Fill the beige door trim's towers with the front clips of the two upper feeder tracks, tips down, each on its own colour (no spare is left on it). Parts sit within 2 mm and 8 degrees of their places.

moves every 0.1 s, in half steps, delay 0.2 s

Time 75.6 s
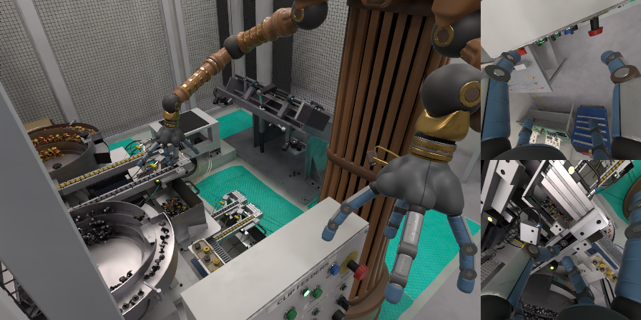C536 R406708543482597486561500421013t500484679i646500657m500516679r354500657e490604625 L561613333478592467539540583195t500610679i610500679m500390679r390500679e675587362

R505514509
R507526513
R505530511
R503528506
R502526504
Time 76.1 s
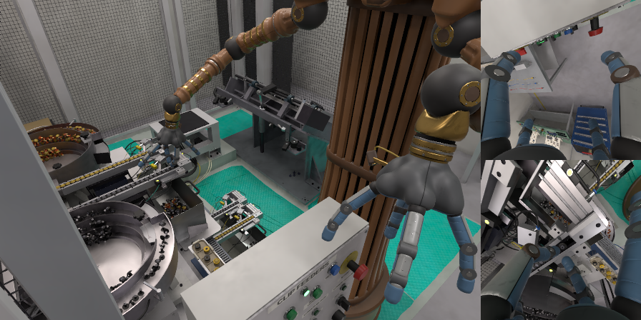C536 R407711544482597486561500420013t500484679i646500657m500516679r354500657e492605625 L561613333478592467539540583195t500610679i610500679m500390679r390500679e675587362

R500520502
hold
Rt500504500m500496500
hold
Rt500504500m500496500
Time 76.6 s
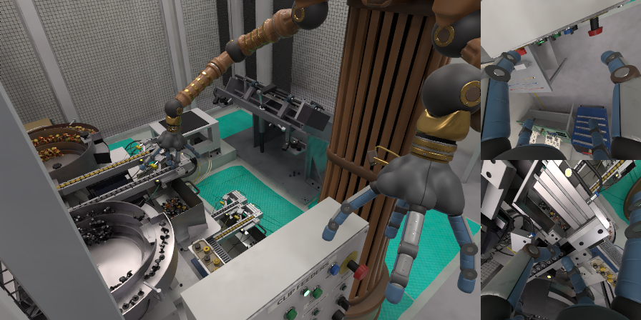C536 R407715545482597486561500420011t500484678i646500657m500515678r354500657e492607624 L561613333478592467539540583195t500610679i610500679m500390679r390500679e675587362

R502510504t500503501m500496501
Rt500500501m500501501
Rt500501499i498500502m501497498r502500501
Rt500503497i494500505m501494495r505500505
Ri492500506r508500506
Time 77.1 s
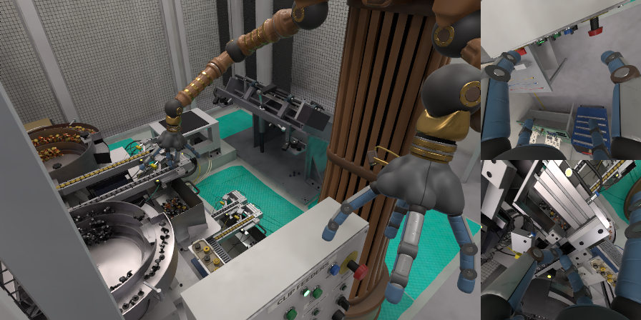C536 R407715545482597486561500421002t500489679i646500657m499510679r354500658e492607624 L561613333478592467539540583195t500610679i610500679m500390679r390500679e675587362

R502506504t500504497i492500506m501492495r508500506
R503500504t500505497i492500506m501491495r508500506
R502492504t500506496i492500505m500490494r508500505
R502482504t500505497i492500505m499491495r508500505
R502476502t500503499i492500505m499495498r508500505
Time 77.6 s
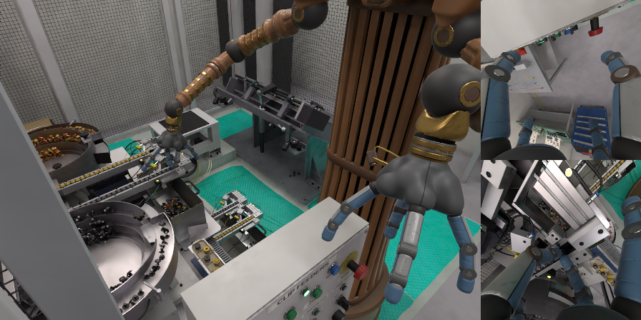C536 R407715545482597486561500421002t500489678i636500665m501511678r364500665e492607624 L561613333478592467539540583195t500610679i610500679m500390679r390500679e675587362

R500472502t500502499i495500503m499496498r506500504
R500472502i496500503
R500474504i500500501r500500501e472484485
R499482506i501500500r498500499
hold
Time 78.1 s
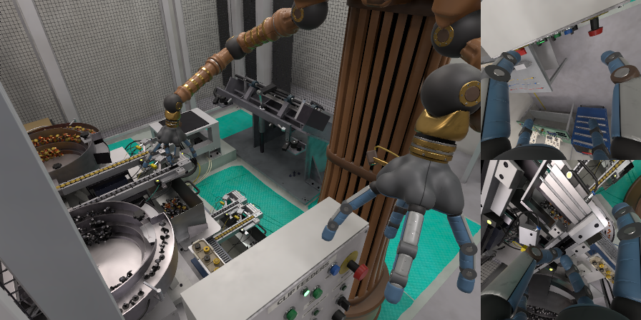C536 R407708545482597486561500420002t500489678i626500671m501510678r375500672e492604627 L561613333478592467539540583195t500610679i610500679m500390679r390500679e675587362

hold
Ri501500499r499500499
hold
R508492497
R524476489
R541468477
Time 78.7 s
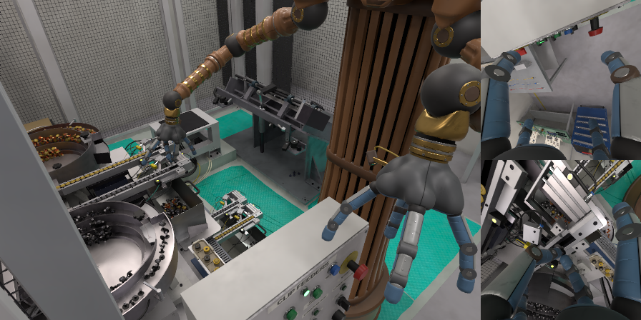C536 R407705545482597486561500420002t500489678i627500671m501510678r372500671e492602628 L561613333478592467539540583195t500610679i610500679m500390679r390500679e675587362

R559472461
R567490444504498502500m499495497
R569516432509498505500t500504498i497500502m499494496r503500502
R565538429515496510500i494500503m499493496r506500503
R557550432522496517500t500506497i492500504m500492495r508500504
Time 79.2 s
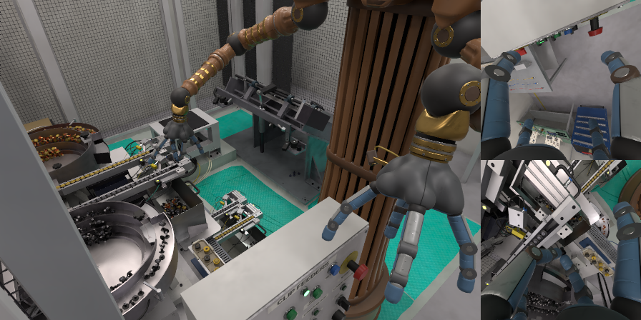C536 R420699535481597487561501421002t500489678i628500671m501510678r372500671e493602629 L561613333478592467539540583195t500610679i610500679m500390679r390500679e675587362

R552552438526496521500i493500504m500491495r507500504
R549550443527496523500t500507496i495500503m500490494r506500503
R545548447527496523500i496500502
R543548447527496523500r503500501
R547550443527496523500i498500501
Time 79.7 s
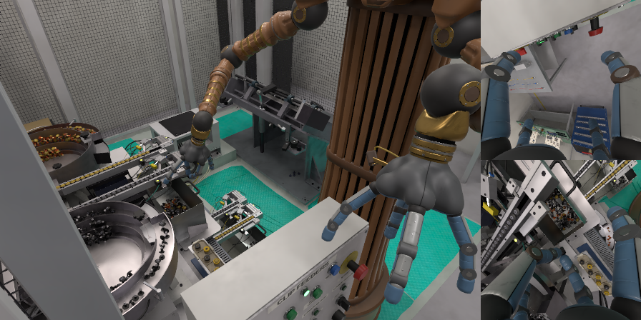C536 R435711517466594506561527426001t500489678i619500676m500510678r381500676e486613612 L561613333478592467539540583195t500610679i610500679m500390679r390500679e675587362

R552554438527496523500
R554558436520496517500
R556560436507496505500
R554558438493494493500
R547554443480494483500
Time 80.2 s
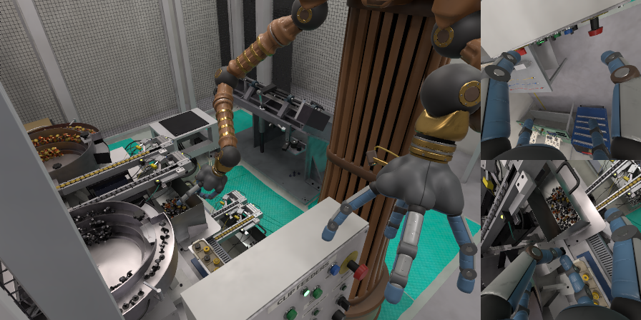C536 R447724500448581525556555438002t500489678i616500677m500510678r384500677e481627583 L561613333478592467539540583195t500610679i610500679m500390679r390500679e675587362

R538548448475496477500
R532544451473496475500
R522544450471496474500
R512546449471496474500
R499548443473496475500
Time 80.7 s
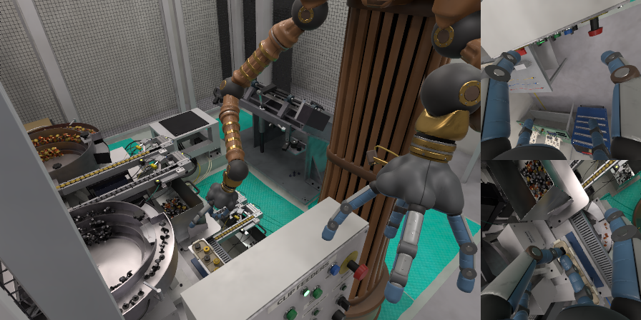C536 R461740481462592507566533432001t500489678i616500677m500510678r384500677e488636576 L561613333478592467539540583195t500610679i610500679m500390679r390500679e675587362

R486552434473496475500
R474552430477498477500
R462548433484498486500
R461538443491498493500
R465528457
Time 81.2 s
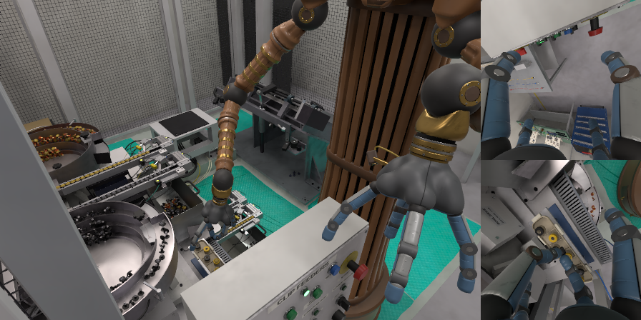C536 R459753464481598488571505430001t500489678i616500677m500510678r384500677e489639569 L561613333478592467539540583195t500610679i610500679m500390679r390500679e675587362

R475516475
R489504493496500502500
hold
Rt500505497m500492495
Rt500503498i501500499m500496497r499500500
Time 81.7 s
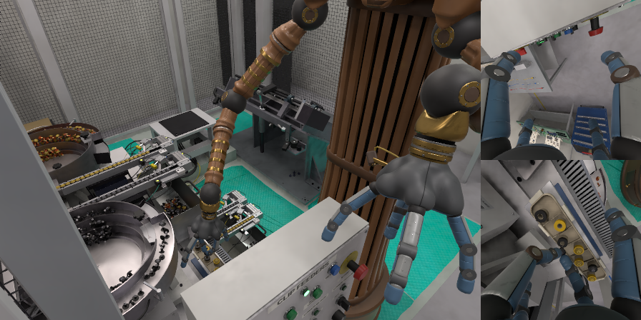C536 R452760453485598484572500430001t500489678i616500677m500510678r384500677e488640556 L561613333478592467539540583195t500610679i610500679m500390679r390500679e675587362

Rt500502499i506500497m500497498r494500498
Ri508500496r492500496
R499506506i509500496r492500496
R499510508i506500497r494500497
R501510508
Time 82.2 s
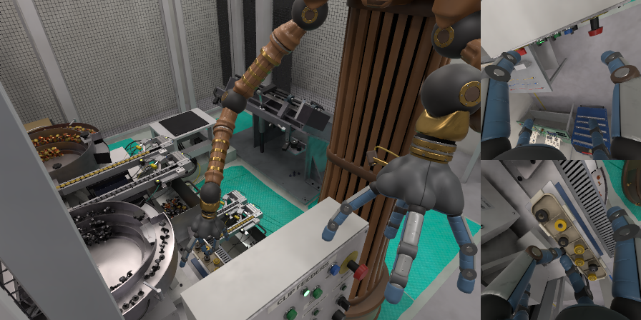C536 R452760453485597484572500430002t500489678i622500674m500510677r378500674e488640556 L561613333478592467539540583195t500610679i610500679m500390679r390500679e675587362

R501508506i502500498r498500499
R502506504
R502506504
hold
R500504504
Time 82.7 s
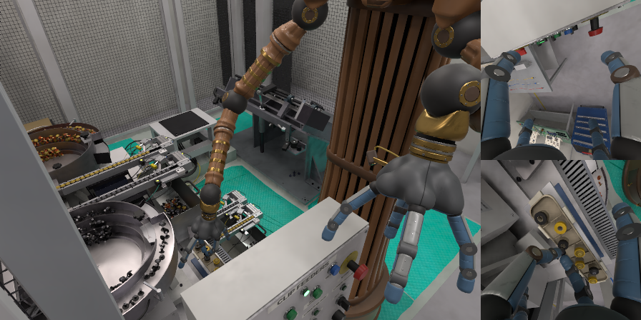C536 R452762454485597484572500430002t500489678i627500671m500510677r373500672e489640555 L561613333478592467539540583195t500610679i610500679m500390679r390500679e675587362

R500504504
R502504504
R502504504
R502506504
R502506504
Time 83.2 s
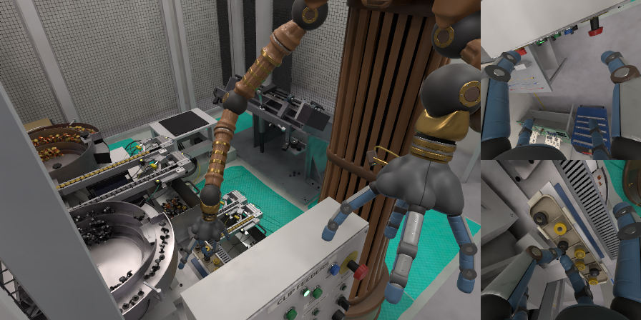C536 R452763454485597484572500430002t500489678i627500671m500510677r373500671e489641555 L561613333478592467539540583195t500610679i610500679m500390679r390500679e675587362

R502506504
Ri501500500r499500499
hold
hold
hold
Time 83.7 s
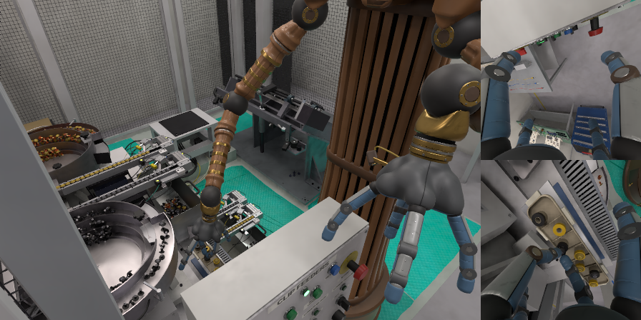C536 R452765454485597484572500430002t500489678i628500670m501510677r373500671e490641554 L561613333478592467539540583195t500610679i610500679m500390679r390500679e675587362

hold
R501500506
hold
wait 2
R502508504
R502514504
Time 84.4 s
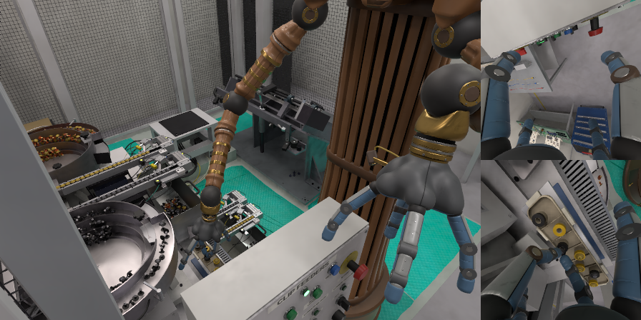C536 R452764454485597484572500430002t500489678i629500670m501510677r372500671e490641554 L561613333478592467539540583195t500610679i610500679m500390679r390500679e675587362

R502516504
R502514504
R501508506
R501504506
Rt500500499i504500497m500499499r495500497
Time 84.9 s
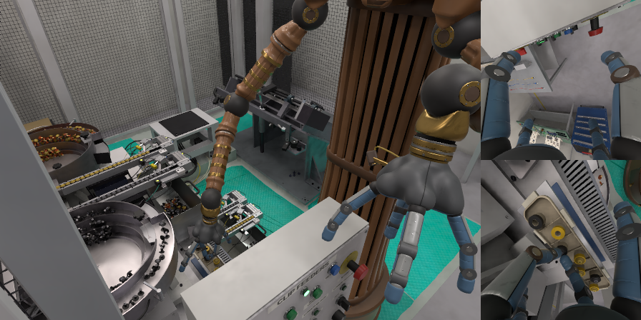C536 R452768454485597484572500430002t500489678i629500670m500510678r372500671e491642552 L561613333478592467539540583195t500610679i610500679m500390679r390500679e675587362

R502504504t500497500i512500492m500502500r488500492
Rt500495501i515500489m500505501r485500489
Rt500495502i512500490m500506502r488500490
Rt500494502m499506502r493500494
R501500506t500494503i505500496
R503482506t500494503i503500497m500501500
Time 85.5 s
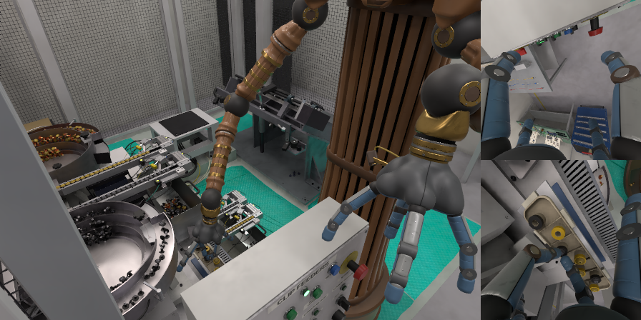C536 R452768454485597484572500430006t500488677i642500661m500513678r358500660e491642552 L561613333478592467539540583195t500610679i610500679m500390679r390500679e675587362

R507460511t500498501i503500497e482484496
R520446531500502500500t500501500i505500496
R538442553t500502499i503500497
R548446570502502502500i503500497
R545448578505504507500i505500496
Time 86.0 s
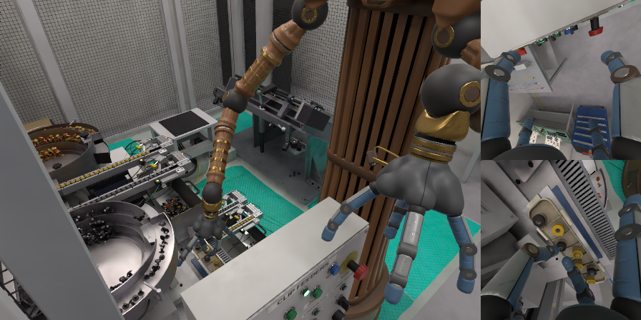C536 R455759458484597484571500430014t500483680i642500662m500517679r354500657e490640565 L561613333478592467539539583195t500610679i610500679m500390679r390500679e675587362

R529446580510506513500i503500497
R509444580517508522500
R491448571521510525500i505500496
R478454562525510527500
R471460555527510527500
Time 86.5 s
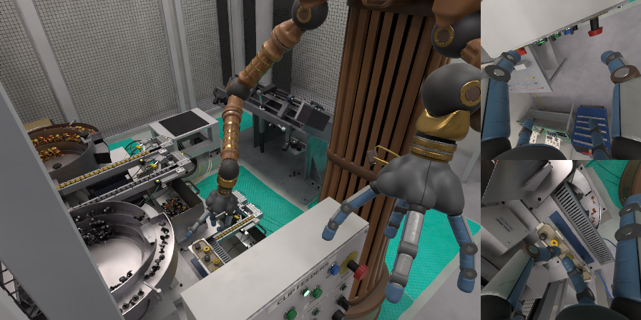C536 R463744476473596491567512427013t500484679i640500663m500517679r354500658e493638583 L561613333478592467539540583195t500610679i610500679m500390679r390500679e675587362

R468462551527510525500
R464460550527512523500i503500497
R459456556527514523500
R454452561526514519500
R447446568522516515500i504500497
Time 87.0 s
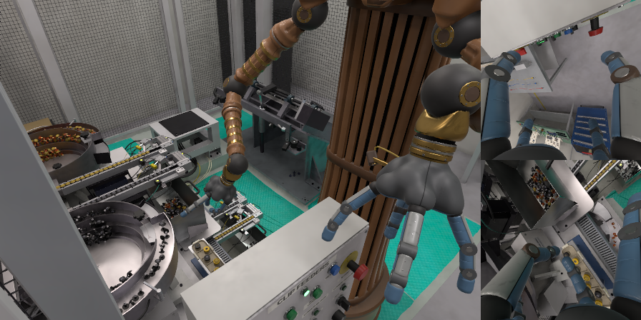C536 R455731492451586515553543427013t500484679i644500659m500517679r354500658e489635583 L561613333478592467539540583195t500610679i610500679m500390679r390500679e675587362

R443444572515516506500
R443442572508514501500i502500498
R443442574506514499500
R443442574504514498500
R443442574504514498500
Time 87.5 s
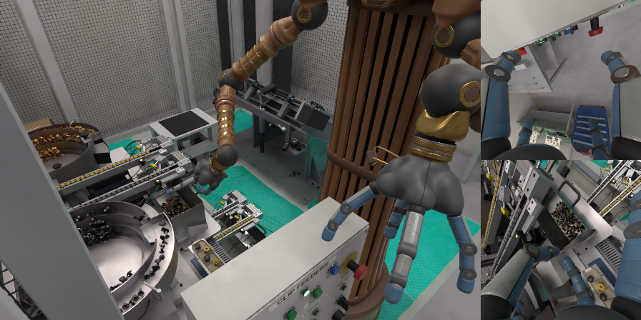C536 R440716510447577535539559430013t500484679i646500657m500517679r354500658e484628588 L561613333478592467539540583195t500610679i610500679m500390679r390500679e675587362

R443442574504514498500
R443446574504514497500
R442452578502514496500
R438460581502512498500
R436466583502512498500
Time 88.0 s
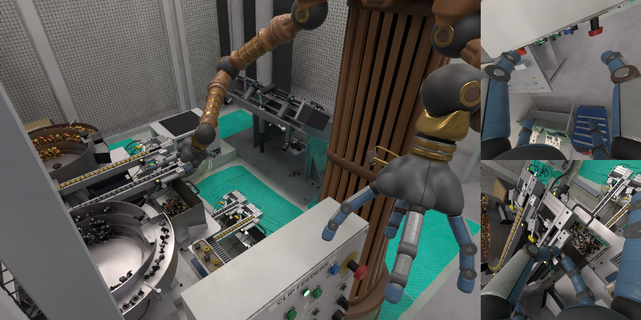C536 R425699530454577545531561427013t500484679i646500657m500517679r354500658e482618601 L561613333478592467539540583195t500610679i610500679m500390679r390500679e675587362

R435474585497512496500
R435482587491510493500
R439490585481506492500
R442494584471504490500
R444498578465502490500e513484530
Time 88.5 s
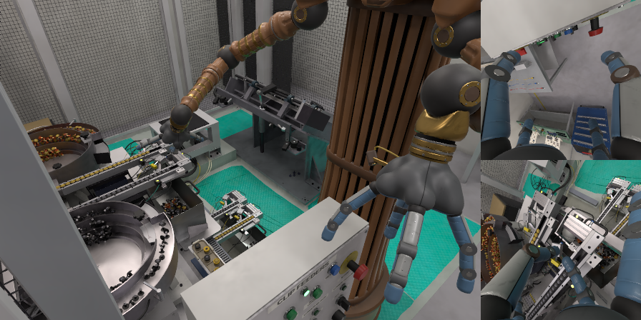C536 R406690555464581546526556421013t500484679i646500657m500517679r354500658e485609616 L561613333478592467539540583195t500610679i610500679m500390679r390500679e675587362

R447506570463502490500
R446512562463500491500
R443518556463500493500
R436532549463500493500
R430544542464498494500
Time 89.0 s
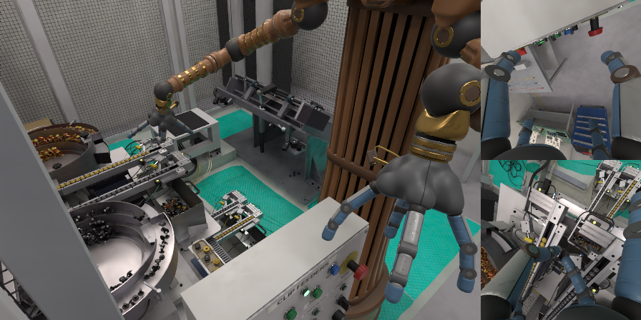C536 R392691571474594522528529408013t500484679i646500657m500517679r354500658e492606625 L561613333478592467539540583195t500610679i610500679m500390679r390500679e675587362

R428556530472498497500
R432562516482498500500
R447556504490500501500
R464540498
R482522498
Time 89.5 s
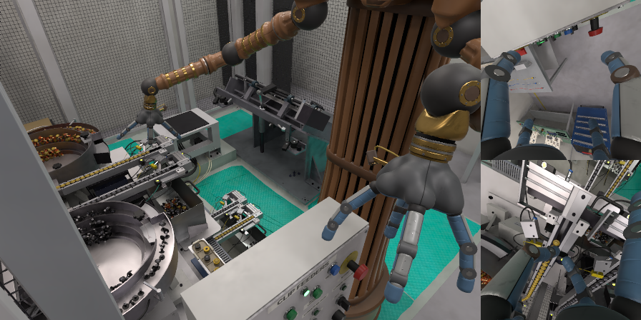C536 R371704580480598493530500404013t500484679i646500657m500517679r354500658e485610614 L561613333478592467539540583195t500610679i610500679m500390679r390500679e675587362

R498510500
hold
hold
hold
hold
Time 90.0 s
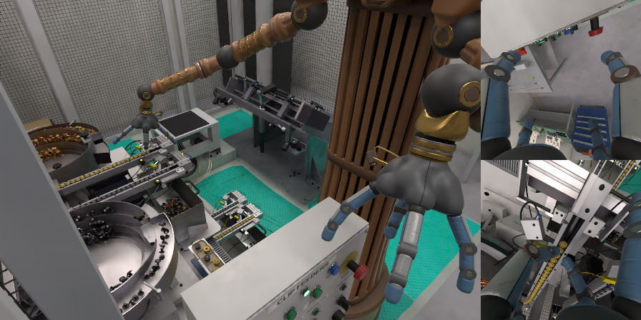C536 R368708580479597493529500404013t500484679i646500657m500517679r354500658e483611611 L561613333478592467539540583195t500610679i610500679m500390679r390500679e675587362

R500506500
R500506498
hold
hold
hold
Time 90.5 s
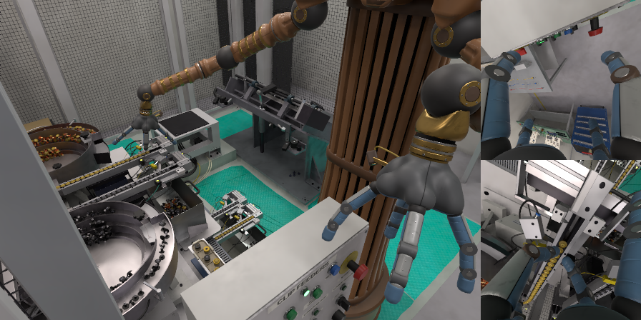C536 R368709579479597493529500404013t500484679i646500657m500517679r354500658e483611610 L561613333478592467539540583195t500610679i610500679m500390679r390500679e675587362

R503514508
R505526511500498500500
R505532509e478500465
R503528506
R500522504
R502518502
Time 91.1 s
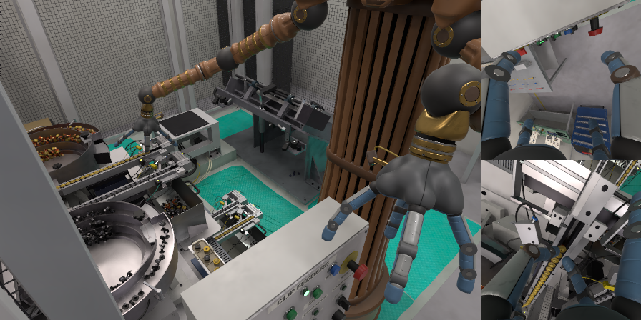C536 R368713580479598493530500405013t500484679i646500657m500517679r354500658e482612609 L561613333478592467539540583195t500610679i610500679m500390679r390500679e675587362

R502512502
hold
Rt500504501m500496501
hold
Rt500504501m500496501
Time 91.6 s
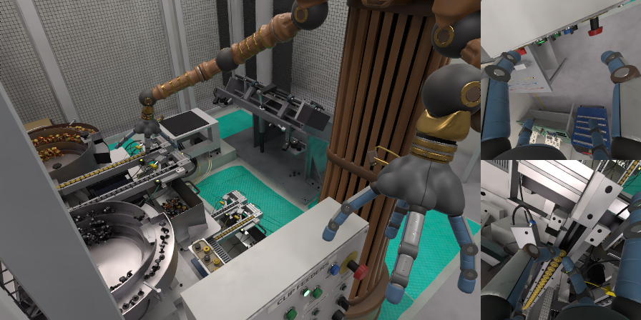C536 R368715580478597493530500405012t500485678i646500657m500516678r354500658e482612608 L561613333478592467539540583195t500610679i610500679m500390679r390500679e675587362

Rt500505500m500495500
Rt500505500m501495500
Rt500501499i499500501m501497498
Rt500504496i495500504m501493495r504500504
Rt500506495i493500506m501491493r507500506
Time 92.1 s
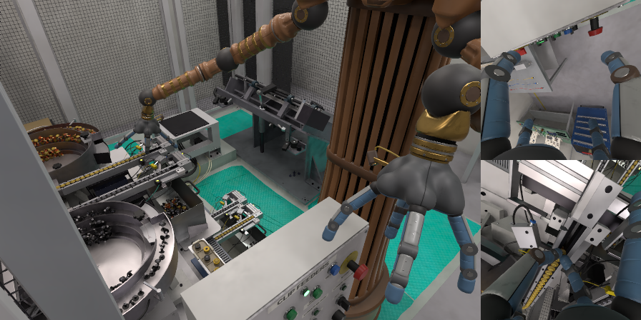C536 R368715580478597493530500405000t500491680i646500657m499511680r354500658e482612608 L561613333478592467539540583195t500610679i610500679m500390679r390500679e675587362

R504510502i492500506m501490494r508500506
R504502502t500508496i492500506m500488493r508500506
R504494502i492500506r508500506
R502484502i492500505r508500505
R502476502t500505497i492500505m500492495r508500505
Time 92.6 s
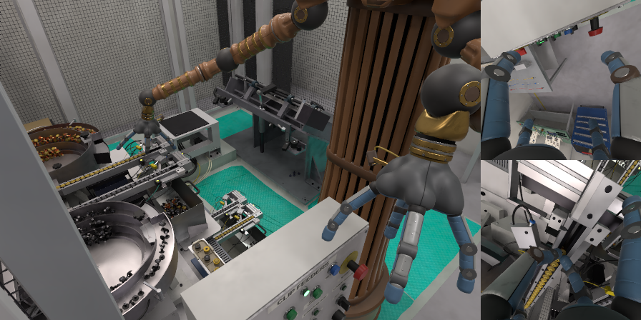C536 R368715580479597493530500405001t500490678i637500665m500511679r363500665e482612608 L561613333478592467539540583195t500610679i610500679m500390679r390500679e675587362

R502472504t500503498i492500505m500495497r508500505
R502472504
R502474504i498500501r502500501
R502482502i501500499r499500499
hold
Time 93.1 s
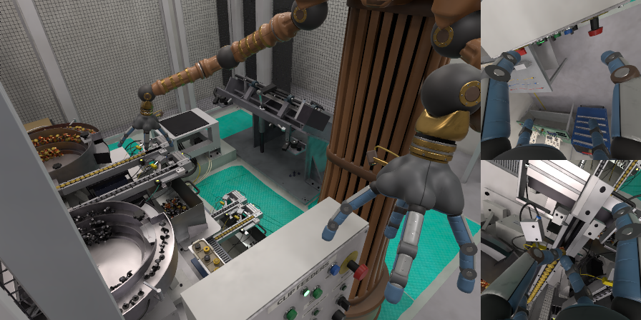C536 R368708580478597493530500405001t500490678i625500672m500511679r374500672e483611612 L561613333478592467539540583195t500610679i610500679m500390679r390500679e675587362

Ri503500499r497500498
hold
hold
hold
Ri501500499
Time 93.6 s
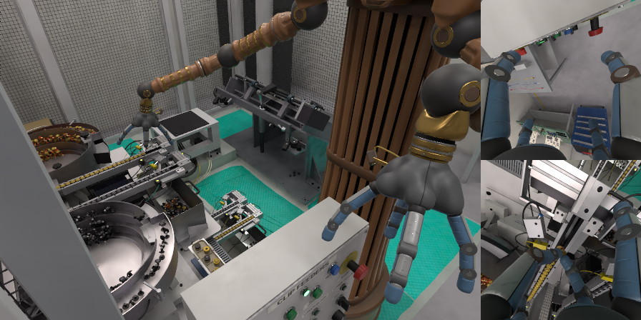C536 R368706580479597493530500405001t500490678i628500671m500511679r372500671e483610613 L561613333478592467539540583195t500610679i610500679m500390679r390500679e675587362

R502500504
hold
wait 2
R520486504
R540468503e513492522
R561456497i499500501m500494497e528490538
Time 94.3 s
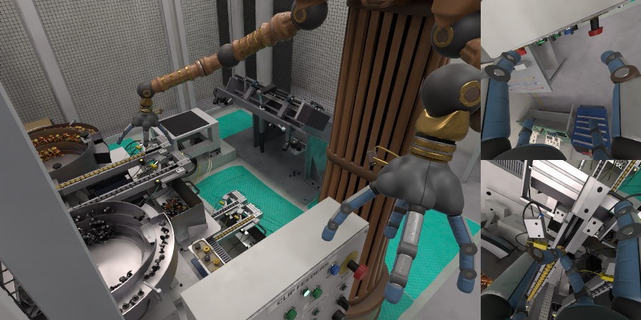C536 R369705580479597493530500405001t500490678i629500670m500511679r372500671e484610613 L561613333478592467539540583195t500610679i610500679m500390679r390500679e675587362

R574452485500498500500t500504498i497500502m500493496r502500501e532494538
R581456465506496501500t500505497i495500502m500491495r505500503e525496527
R583466450512496503500t500506497i495500502m500490495r507500504e511498511
R576480437521494507500t500507496i494500503m500489494r507500504
R569492432529492508500i493500504m500488493r507500503
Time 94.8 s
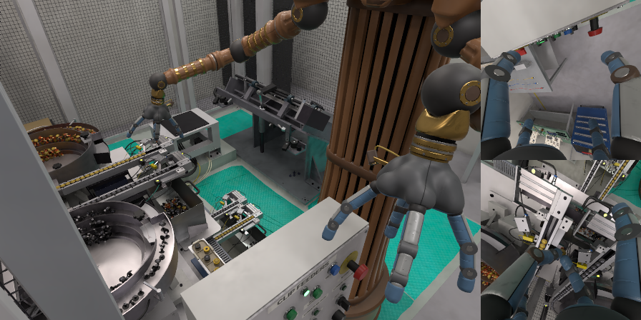C536 R387692574476597497531504405001t500491678i625500672m500511679r375500672e497609627 L561613333478592467539540583195t500610679i610500679m500390679r390500679e675587362

R559500431531492508500i493500503r505500502
R552504434533494510500i495500502
R550508436533494512500r502500501
R552512436533492514500
R555520430533490514500
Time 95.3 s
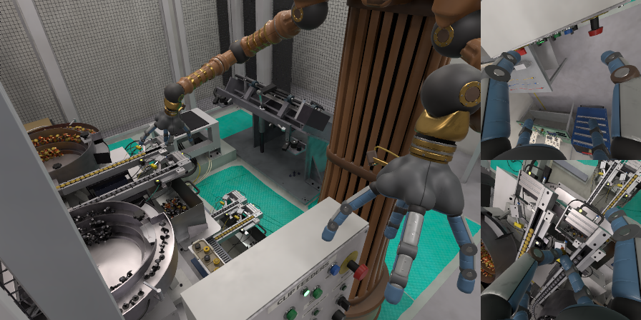C536 R404690556466592522535534413001t500491678i616500676m500511679r383500676e496609626 L561613333478592467539540583195t500610679i610500679m500390679r390500679e675587362

R559528427531490512500
R559538425523490509500
R559546425513488506500
R559554431506486503500t500505497m500492495
R556560434502486500500t500503498i503500499m500495497r496500499
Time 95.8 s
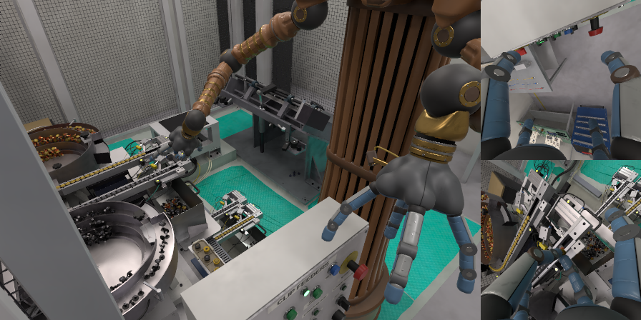C536 R421698534453579540538559429001t500491678i616500676m500511679r384500677e485616607 L561613333478592467539540583195t500610679i610500679m500390679r390500679e675587362

R554562436500486500500i507500497r493500497
R552564438500486500500i508500496r492500496
R554566438500488500500i507500496r493500496
R554566436498488500500
R552564438493486495500i503500498r497500498
